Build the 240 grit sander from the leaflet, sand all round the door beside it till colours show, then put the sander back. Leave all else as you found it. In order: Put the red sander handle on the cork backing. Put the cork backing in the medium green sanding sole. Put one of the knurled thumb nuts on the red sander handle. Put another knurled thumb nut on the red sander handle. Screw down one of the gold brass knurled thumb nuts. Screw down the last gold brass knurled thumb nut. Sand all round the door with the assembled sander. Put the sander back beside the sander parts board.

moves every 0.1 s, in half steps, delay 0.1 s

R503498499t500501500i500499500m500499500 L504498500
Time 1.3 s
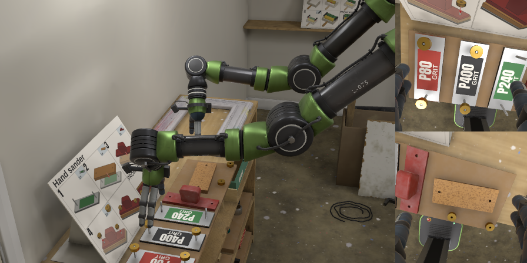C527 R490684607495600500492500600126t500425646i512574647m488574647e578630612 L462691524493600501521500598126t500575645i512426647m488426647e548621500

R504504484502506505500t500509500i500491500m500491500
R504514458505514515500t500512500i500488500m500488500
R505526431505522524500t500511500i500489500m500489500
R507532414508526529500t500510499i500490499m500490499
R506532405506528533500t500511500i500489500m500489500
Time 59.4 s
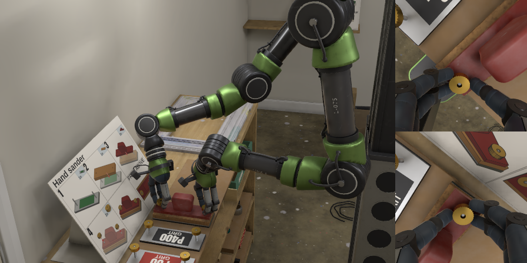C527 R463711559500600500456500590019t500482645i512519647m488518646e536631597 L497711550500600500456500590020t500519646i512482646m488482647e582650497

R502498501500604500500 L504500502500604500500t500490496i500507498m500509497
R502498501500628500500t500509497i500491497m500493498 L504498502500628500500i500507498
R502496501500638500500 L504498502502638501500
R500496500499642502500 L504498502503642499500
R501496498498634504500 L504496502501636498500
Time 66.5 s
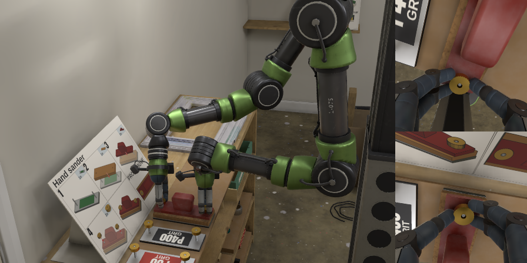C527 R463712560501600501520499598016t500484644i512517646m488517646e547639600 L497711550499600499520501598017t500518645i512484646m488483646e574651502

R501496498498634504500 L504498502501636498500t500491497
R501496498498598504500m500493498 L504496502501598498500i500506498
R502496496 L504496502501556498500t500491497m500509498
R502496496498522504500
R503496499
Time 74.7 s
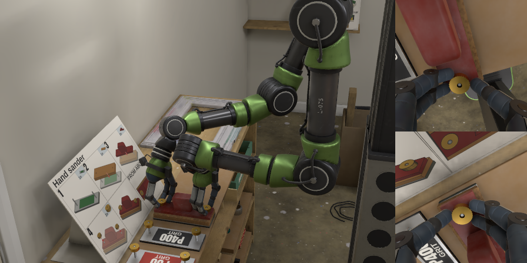C527 R463711560501600501549499587023t500480644i512519646m488521646e553642600 L498711550500600500549500587024t500521645i512482646m488479647e569652504

R503498499497362501500t500499501i500501501 L499498502500362500500t500501501i500498501m500501500
R503496499497358501500t500502500i500498500m500497500 L502498501502358501500m500501500
R503496499496364498500t500505499i500496499m500495499 L499496502501366503500t500498501i500504500m500504500
R505496498496400498500t500502500i500498500m500498500 L501496503503402503500t500495500i500505500m500505500
R504496500t500499500i500501500m500501500 Lt500495500m500505500
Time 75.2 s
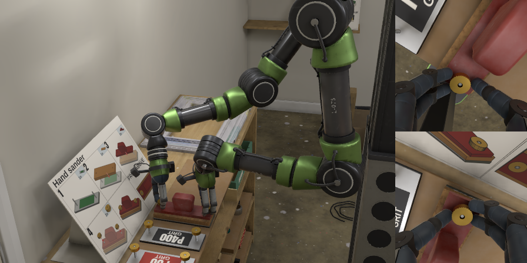C527 R463712559500600501467499594020t500481645i512518646m488518646e540635598 L497711550501600499467501595023t500521646i512481647m488481647e580650499

R504496500498492499500t500502500i500498500m500498500 L501498503503492503500t500497499i500502499m500502499
R502496501500528500500t500506498i500494499m500495499 L503498503501528503500t500495498i500504498m500504498
R501498503500570500500t500509497i500492498m500493498 L504500502499570502500t500492496i500506497m500507497
R501498503500604500500m500493498 L504498502499604502500
R501498503500628500500t500509497i500493498m500492498 L504498502500628500500t500494498i500505499
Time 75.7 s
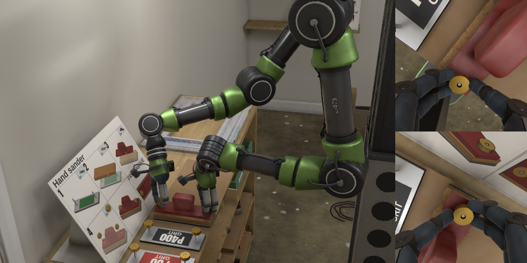C527 R463711559500600500482500598017t500483644i512517646m488518646e541635599 L497712550500600499483500598016t500517644i512484646m488483646e580650499

R502498501500638500500 L504496502500638500500i500506499
R502498501499640502500 L504496502501642498500t500493498m500506498
R501498498498634504500t500506498i500495498m500495498 L504496502501636498500t500494498i500505498m500505498
R501496498497600503500t500502499i500498499m500498499 L502496501502600496500t500498499i500501499m500502499
Rt500499500i500501500m500501500 Lt500501500i500499500m500499500
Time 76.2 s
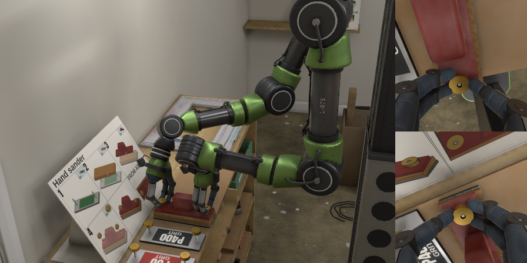C527 R463711560501600500567499574017t500483644i512517646m488517646e555643600 L498711550499600500567500574017t500517645i512484646m488483646e567652505

R502498496498508504500t500498500i500502500m500502500 L502498501501508498500t500502500i500497500m500498500
R503498499501472503500t500497500i500503500m500503500 L502498501500472500500t500503500i500496500m500496500
R504498500502430501500 L502498501500430500500
R504498500500396500500m500502500 L500498500500396500500
R503498499500372500500t500499500i500502500m500502500 L499500502500372500500t500501500i500498500
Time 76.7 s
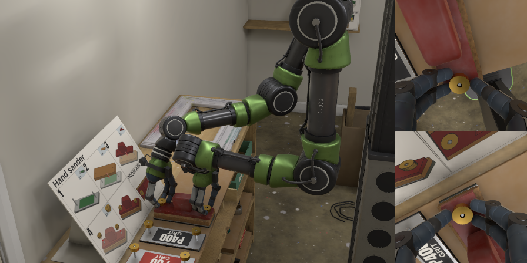C527 R463711560500600501549499587024t500479644i512520646m488521646e553643600 L498711550500600500550500587024t500521645i512480646m488479646e569652504

R503498497498362499500t500498501i500501500m500499500 L501498503500362500500t500501501
R503496499498358499500t500502500i500497499m500497499 L501498503500358500500t500498500i500502500m500502500
R503496499496364498500t500501501i500497500m500497500 L502498501501364503500t500498501m500502501
R504494500496400498500t500504500i500496500m500496500 L499496502503400503500t500496500i500504500m500504500
Rt500503501i500497501m500496501 Lt500496500i500504500m500504500
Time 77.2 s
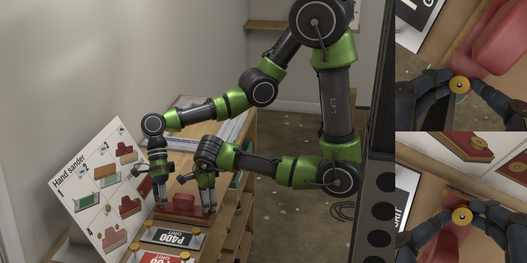C527 R463712559500600501461499592021t500480645i512519646m488519646e537632597 L497711550501600499461501592021t500519645i512481646m488481647e582650497

R504496500498492499500t500501500i500501500m500499500 L501498503503492503500t500499499i500500501m500501499
R502498501501528498500t500503499i500498499m500497499 L504498502501528503500t500496499i500502500m500504499
R502500501500570500500t500505497i500496498m500495497 L504500502499570502500t500494497i500504498m500506498
R499498502500604500500m500495498 L504498502499604502500t500494498
R501498503500628500500t500506498i500495499m500494498 L504498502500628500500t500493498m500506499
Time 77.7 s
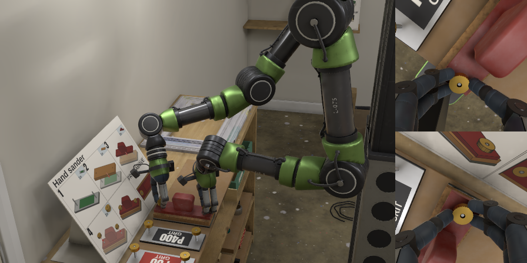C527 R463711559500600500474500597017t500483644i512517646m488517646e538633598 L497711550500600500474500597018t500517645i512483646m488482646e582650498

R502498501499638502500t500507498i500495499 L504498502500638500500
R500496500499640502500i500496499 L504498502501642498500
R501496498498634504500t500505498i500497499m500496499 L504498502501636498500t500496499m500504499
R501496498497600503500t500501500i500499500m500499500 L504498502501600498500t500499500i500501500m500502500
Rt500499500i500501500m500501500 Lt500501500i500499500m500499500
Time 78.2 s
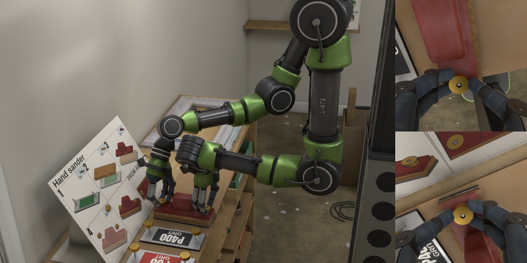C527 R463711560501600500567499574016t500483644i512517646m488517646e555643600 L498711550499600500567500574018t500517645i512483646m488481647e567652505

R501498498498508504500t500497500i500502500m500502500 L502498501501508498500t500502500i500498500m500498500
R503498499499472502500t500496500i500503500m500503500 L502498501501472498500t500503500i500496500m500497500
R504498500500430500500t500497500 L502498501500430500500t500503500
R504498500500396500500t500499500 L500498500500396500500i500498500
R503498499500372500500t500499500i500502500m500502500 L500498500500372500500t500502500i500499500
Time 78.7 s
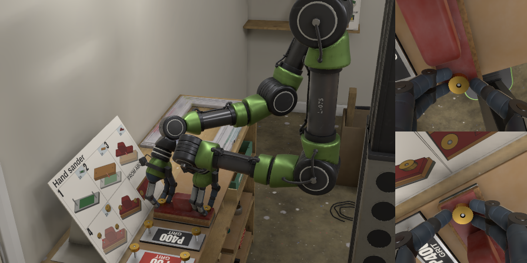C527 R463711560500600501549499587023t500479644i512520646m488520646e553643600 L498711550500600500549500587025t500521645i512479646m488478647e570652504

R503498497498362499500t500498501i500501500m500500501 L499498502500362500500t500501500i500501500m500501499
R503496499498358499500t500499501 L501498503502360501500
R504496500496364498500t500502501i500497500m500496500 L499498502501366503500t500497501i500503501m500505500
R504496500496400498500t500504500i500496500m500494499 L499496502503400503500t500496500i500503500
Rt500505500 Lt500495500i500504500m500504500
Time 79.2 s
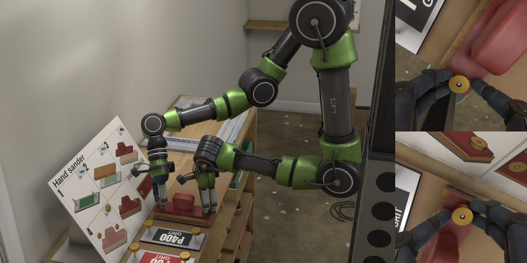C527 R463712559500600501467499594023t500479645i512519646m488519647e540635598 L497712550501600499468501595023t500520646i512481646m488481647e580650499

R504496500498492499500t500501500i500501501m500499500 L501498503503492503500t500498499i500501500m500502499
R502496501500528500500t500504499i500498499m500497499 L503498503501528503500t500496498i500503499m500504498
R502498501500570500500t500507497i500494498m500493498 L504498502499570502500t500493497i500505498m500507497
R501498503500604500500t500506498i500494498m500494498 L504498502499604502500t500493497i500506498
R502498501500628500500t500504498i500497499 L504498502500628500500t500493498i500507498m500507498
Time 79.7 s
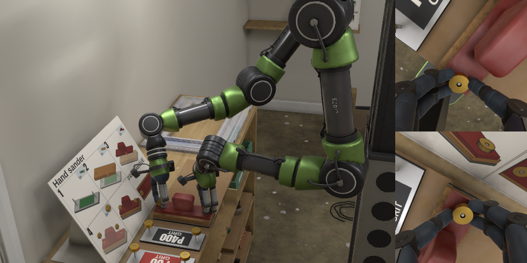C527 R463711559500600500474500597018t500482645i512517646m488517647e538633598 L497711550500600500474500597017t500517644i512483646m488483646e582650498

R502498501500638500500t500505498i500497499 L504498502500638500500t500492498
R502498501499640502500t500506498i500496499m500494498 L504498502501642498500t500492497i500507498m500507498
R501496498497634503500t500508497i500495498m500493497 L504496502501636498500
R501496498497598503500i500494498m500492497 L504496502501598498500
L502496501501556498500
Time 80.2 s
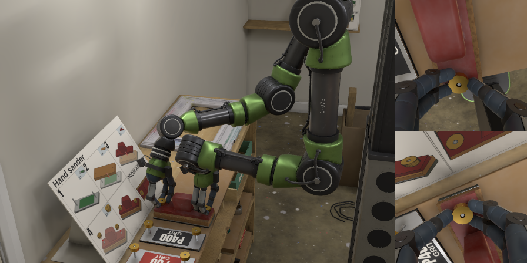C527 R463712560501600500567499575017t500482645i512517646m488516646e555644600 L498711550499600500567500574016t500516644i512484646m488483646e567652505

Rt500509497i500494498
R503496499501508503500
hold
hold
hold
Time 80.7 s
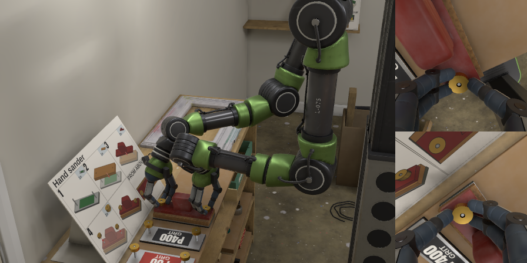C527 R462711559500600500574500567017t500482645i512517646m488516646e557644600 L498711550500600501574500567016t500516644i512484646m488483646e565652506

hold
Rt500505499i500497499m500496499 L501498503500502500500t500496499i500503499m500504499
Rt500501500i500499500m500499500 L501498503500500500500t500499500i500501500m500501500
R502498501500486500500t500499500i500502500m500502500 L501498503500486500500t500501500i500498500m500498500
R502498501500464500500t500498500i500503500m500503500 L502498501500464500500t500503500i500497500m500497500
R504498502500428500500t500497500i500503500m500503500 L502498501500428500500t500503500i500496500m500496500
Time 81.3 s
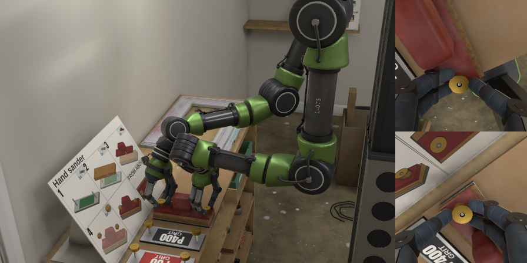C527 R462711559500600500571500570020t500481645i512518646m488517646e556644600 L497711551500600500572500570019t500518645i512483646m488482647e565652506

R504498502500396500500m500503500 L502500501500396500500
R503498499500374500500m500503500 L502500501500374500500
R503498497498362499500t500501500i500499500m500501500 L502498501502364501500t500499500i500501500m500501500
R503496499496358498500t500501500i500500501 L502498501501360503500t500499500i500501500
R503496499496364498500t500504500i500497500m500496500 L499498502501364503500t500497500i500503500m500504500
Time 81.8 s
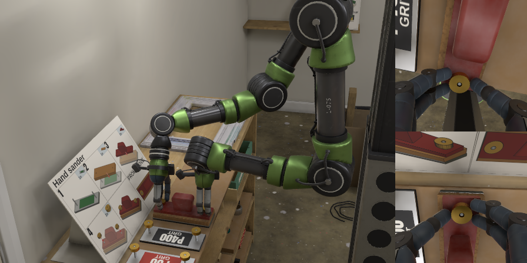C527 R463712560500600501504499600025t500479645i512520646m488521646e547639600 L497711550501600499505501600024t500520645i512480646m488479647e575651502

R504494500496400498500t500505500i500496500m500495500 L499496502503400503500i500504500m500505500
R504496500i500495500 Lt500501500i500499500m500501500
R504496500498492499500t500501500i500498500m500499500 L501498503501492503500t500498499i500501499m500502499
R502498501500528500500t500504498i500496498m500497498 L504498502499528502500t500494498i500504499m500505498
R502498501500570500500t500507497i500493497m500495498 L504500502499570502500t500492497i500506498m500507497
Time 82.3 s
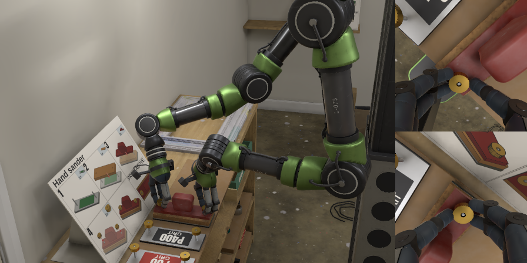C527 R463711559500600500456500590018t500482646i512518647m488518647e535631597 L497711550500600500456500590020t500518645i512482646m488481647e582650497

R502498501500604500500t500508497m500494498 L504498502500604500500t500495498i500504499m500505498
R502498501500628500500 L504498502500628500500t500495499i500504499m500505499
R502498501500638500500t500508497i500493498m500494498 L504498502503638499500t500494499i500504499
R500498500499642502500i500492498m500493498 L504498502503642499500t500493498i500505499m500506498
R500496500498636504500t500506498i500494499m500495499 L504498502501636498500t500495498i500504499m500505498
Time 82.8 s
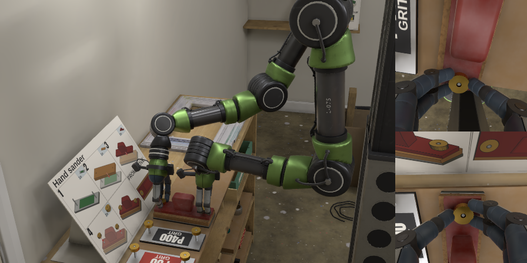C527 R463712560502600501538498592015t500484644i512517646m488516646e550641600 L497711550499600500538500592017t500517645i512483646m488482646e572652503

R501496498498600504500t500502499i500498499m500498499 L504498502501600498500t500498499i500501499m500502499
Rt500499500i500501500m500501500 Lt500501500i500499500m500499500
R502496496498508504500t500498500i500502500m500503500 L502498501501510498500t500503500i500497500m500498500
R503498499499472502500t500497500i500504500m500504500 L502498501498474499500t500503500i500497500m500497500
R504498500500430500500t500497500m500504500 L502498501498430499500
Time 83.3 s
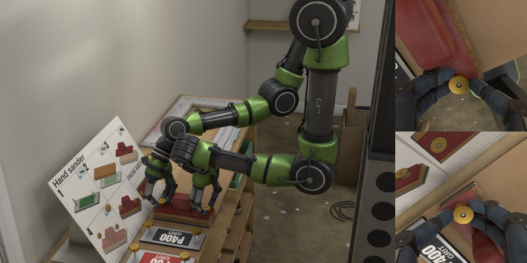C527 R462711559500600500569500572020t500482645i512519647m488519646e556644600 L497711551500600501570500572022t500519645i512481646m488480646e566652505

R504498500500396500500i500503499m500502500 L502498501498396499500
R503498499500372500500t500497500i500501500m500501500 L500498500500372500500t500502500i500499500
R503498499497362501500t500499500 L499498502502362501500t500502501i500499501
R503496499496358500500t500499501i500499501 L499498502502358501500t500498500i500501500m500503500
R503496499496364498500t500503500i500497500m500497500 L499498502503366503500t500498501i500502501
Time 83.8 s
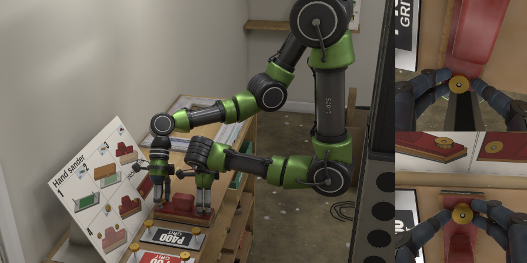C527 R463712560500600501504499600026t500478645i512522646m488521646e547639600 L497711550501600499504501600026t500522645i512479646m488478646e575651502

R503494499496400498500t500504500i500495500m500496500 L501496503503402503500t500496500i500504500m500504500
Rt500504500i500495500 L501496503t500496500i500504500m500505500
R504496500499492497500t500501500i500499500m500501500 L501498503501492503500t500499500i500501500m500501500
R504498502501528498500t500502499i500498499m500498499 L504498502501528503500t500497499i500503499m500503499
R504498502500570500500t500506497i500495497m500495498 L504498502499568502500t500494497i500505498m500506498
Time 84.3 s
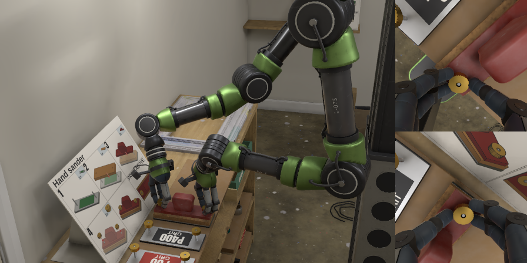C527 R463711559501600500458500591020t500482645i512519647m488519646e536631597 L497711550500600500459500591019t500518645i512482647m488481647e582650497

R501498503500604500500t500506498 L504498502500604500500t500493497
R501498503500628500500i500495499 L504498502500628500500t500492497i500507498m500507498
R502498501499638502500t500506498i500496499m500493498 L503498503502638501500t500492498i500507498m500508498
R501498498499642502500t500507498i500495499 L503498503503642499500
R501498498498636504500t500505498i500496499m500494498 L502496501501636498500t500494498i500505498m500506498
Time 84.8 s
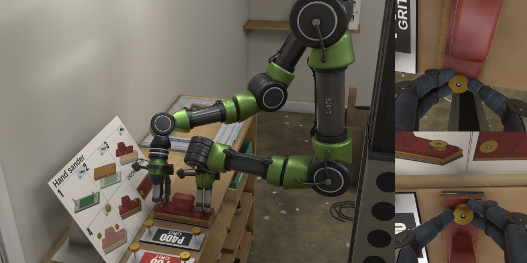C527 R463711560501600501538499592017t500483644i512517646m488518646e551641600 L498712550499600500538501592016t500516644i512484646m488483646e572652503

R501496498498600504500t500502500i500499500m500499500 L502496501501602498500t500498499i500502499m500502499
Rt500499500i500501500m500502500 Lt500501500i500499500m500499500
R502498496498510504500t500497500i500502500m500503500 L501498503501510498500t500502500i500497500m500498500
R503498499499474502500t500497500i500503500m500504500 L501498503501472498500t500503500i500496500m500496500
R504498500500432500500 L501498503500430500500
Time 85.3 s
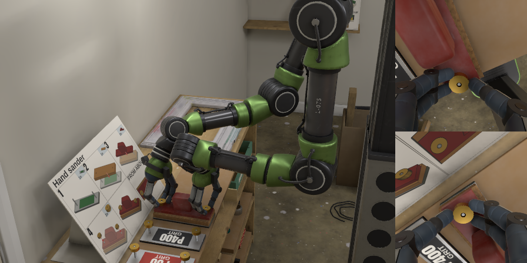C527 R462711559500600500571500570021t500481644i512519646m488520646e556644600 L498711550500600501571500570020t500518645i512482646m488481647e565652505

R504498500500396500500m500501500 L500498500500396500500
R503498499500372500500t500498500i500501500 L500498500500374500500t500502500
R503498497497362501500t500498501m500501501 L500498500500364500500t500501501i500499501
R503496499496358500500t500502500i500498500m500499500 L502498501502360501500t500502501i500500501m500501500
R503496499496364498500t500502500i500497500m500498500 L501498503501364503500t500497500i500503500m500504500
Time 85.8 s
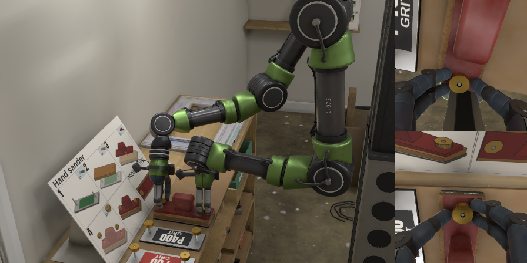C527 R463712559500600501494499600025t500479645i512520646m488522647e544637599 L497711550501600499495501600026t500521645i512479647m488478646e577651500

R503494499496400498500t500504500i500496500m500495500 L501498503503400503500t500495500i500505500m500505500
Rt500503500i500496500 Li500505500
R504496500499492497500t500503501i500501500m500496500 L501498503501492503500t500499500i500501500m500501500
R504498502501528498500t500501500i500498500m500499500 L502498501499528502500t500496498i500503498m500504498
R504498502500570500500t500504498i500495498m500497498 L504498502499570502500t500493496i500506497m500508497
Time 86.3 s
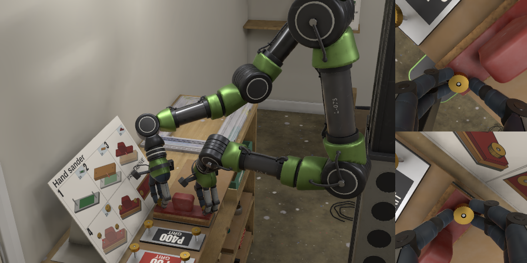C527 R463711559500600500456500590019t500483646i512519647m488519647e535631597 L497711550500600500456500590020t500518646i512482647m488481647e582650497

R501498503500604500500t500505497i500492497m500495498 L504498502500604500500t500491496i500508497m500508497
R502498501500628500500t500507497m500494498 L503498503502628501500t500491497m500508498
R500498500499638502500t500507497 L503498503503638499500
R500498500499642502500t500508497i500492498m500494498 L504496502503642499500
R501496498498636504500 L504496502501636498500
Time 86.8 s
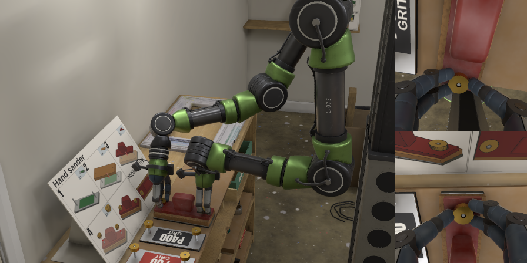C527 R463712560501600501529499596017t500483644i512518646m488517646e547640600 L497712550499600500529501596017t500517644i512483646m488482646e575651502

R501496498498598504500t500508497 L502496501501600498500
R502496496498556506500 L501496503501558498500
hold
R503496499499508502500
hold
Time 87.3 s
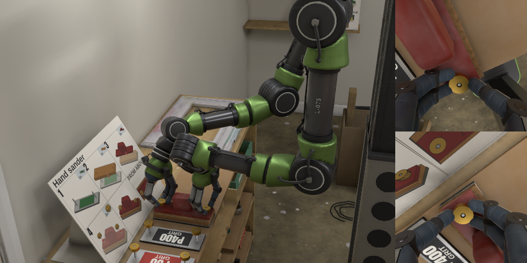C527 R462711559500600499574500568017t500483644i512518647m488517646e556644600 L498711550500600501574500567017t500517645i512483646m488483646e565652506

hold
Rt500504499i500496499m500497500 Lt500495498i500503499m500504499
Rt500499500i500499500m500499500 Lt500499500i500501500m500500501
R504498500500486500500t500499500i500502500m500502500 L502498501500486500500t500502500i500498500m500498500
R504498500500464500500t500498500i500503500m500503500 L502498501500464500500t500503500i500497500m500497500
R504498502500428500500t500498500i500503500m500504500 L503500499500428500500t500503500i500496500m500497499
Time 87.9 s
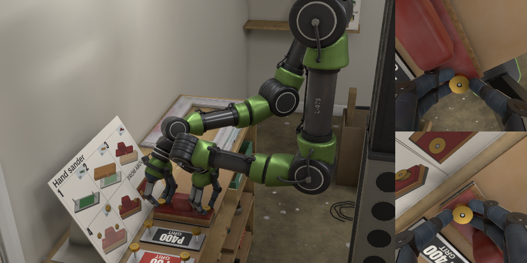C527 R462711559500600499573500568019t500481645i512518647m488517646e556644600 L497711551500600501573499568019t500518645i512483646m488481647e565652506

R504498502500396500500m500502500 L502500501500396500500
R502498501500374500500 L502498501500374500500t500502500
R503498499497362501500t500502500i500499500m500498500 L501498503500362500500t500500501i500501500m500501500
R503496499497358501500t500503499 L500498500499358502500t500500501i500501500
R503496497496364498500t500499501i500495500m500497501 L499498502501364503500t500497500i500503500m500503500
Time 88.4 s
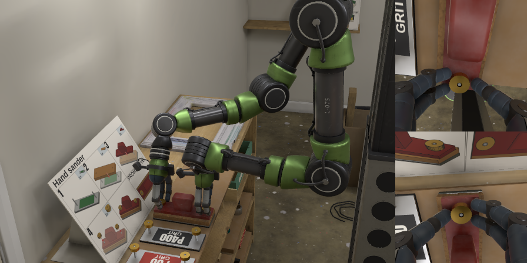C527 R463712560500600501514499599024t500479645i512521647m488520646e547639600 L497711550501600499514501599026t500522645i512479646m488479646e575651502

R503494497496400498500t500499501i500498500m500499501 L499496502503400503500t500495500i500504501m500504501
R504494500t500502500i500497499m500498500
R504496502498492499500t500508498i500495498m500495498 L501498503503492503500t500498499i500501500m500501500
R502498501500528500500t500511496i500492497m500492497 L504498502501530503500t500496498i500503498m500503498
R502498501500570500500t500508497i500493498m500494498 L504500502499570502500t500492496i500506497m500507497
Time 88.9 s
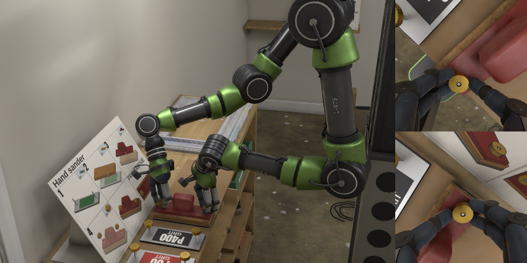C527 R463711559500600499456501590018t500482645i512518646m488517646e536632597 L497711550500600500456500590019t500518645i512482647m488481647e582650497

R501498503502604501500i500492498 L504498502500604500500t500490496i500507497m500508497
R501498503500628500500t500507498m500495498 L504498502500628500500
R501498503500638500500i500493498 L504498502500638500500
R500498500499640502500t500508497m500494498 L504498502502642501500
R501496498498634504500t500507498i500494498m500495499 L504496502501636498500t500494498i500505498m500505498
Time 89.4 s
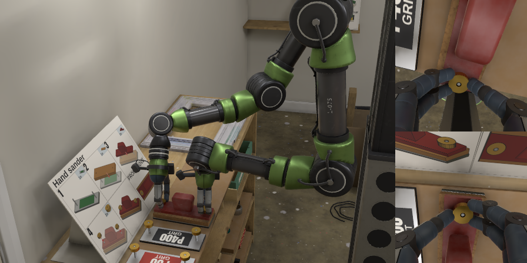C527 R463712560501600501520499598016t500483644i512517646m488516646e548640600 L497712550499600499520501598016t500516644i512483646m488483646e575651502

R501496498497600503500t500502499i500498499m500499499 L504496502501600498500t500498500i500502500m500502500
R501496498497556503500t500499500i500501500m500501500 Lt500501500i500499500m500499500
R501498498499508502500t500498500i500502500m500503500 L502496501501508498500t500502500i500498500m500498500
R503498499499472502500t500497500i500503500m500503500 L501498503501472498500t500503500i500496500m500497500
R505498498500430500500t500497500i500503500m500503500 L501498503500430500500m500497500
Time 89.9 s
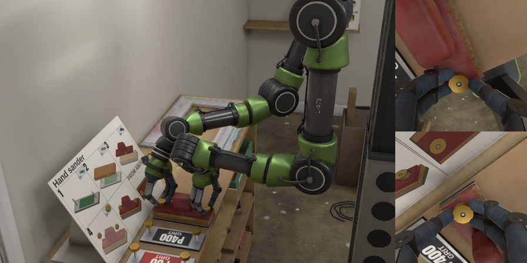C527 R462711560500600500571500570020t500482645i512519647m488518646e556644600 L498711550500600501572500570020t500518645i512482646m488481646e566652505

R504498500500396500500 L499500502500396500500t500502500
R503498499500372500500t500498500i500502500m500502500 L500500500500372500500t500502500i500499500
R503498499497362501500t500499501i500499500 L500498500500362500500t500501500i500501500m500501500
R503496499497358501500i500499500m500500501 L502498501500358500500
R505496498496364498500t500502501i500496500m500497501 L501496503501364503500t500497500i500503500m500504500
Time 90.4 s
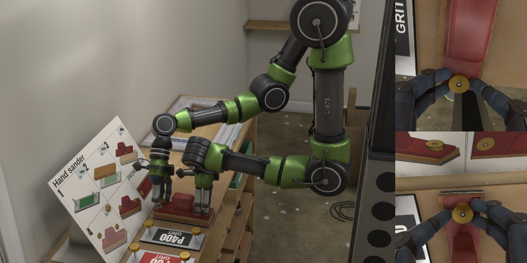C527 R463712560500600501504499600025t500478645i512521647m488521646e544637599 L497712550501600499504501600024t500521645i512479646m488479646e577651500

R505494498496400498500t500505500i500495500m500496500 L501496503503400503500i500504500m500505500
Rt500505500i500495500m500495500
R504496500499492497500t500502499i500498499m500498499 L501498503503492503500t500501500i500500501m500501500
R504498502501528498500t500504498i500495498m500497499 L501498503501528503500t500496499i500502499m500504498
R501498503500570500500t500505497i500494497m500497498 L502500501499570502500t500492497i500506498m500507497
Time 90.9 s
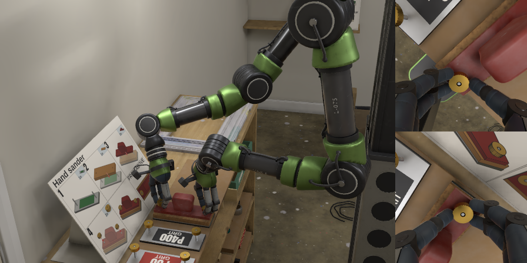C527 R463711559500600500456500590019t500482645i512519647m488517647e536632597 L497711550500600500456500590021t500519645i512481647m488481647e582650497

R501498503500604500500t500507498i500492498m500495499 L504498502499604502500t500491497i500507497m500508497
R501498503500628500500t500506498i500493498m500495499 L504498502500628500500t500491497i500508498m500508498
R500498500499638502500t500507498i500493498m500495499 L504498502500638500500
R500498500499642502500t500508497i500492497m500494498 L504498502501642498500
R501496498498634504500t500507498i500494498m500496499 L504498502501636498500t500494498i500505498m500505498
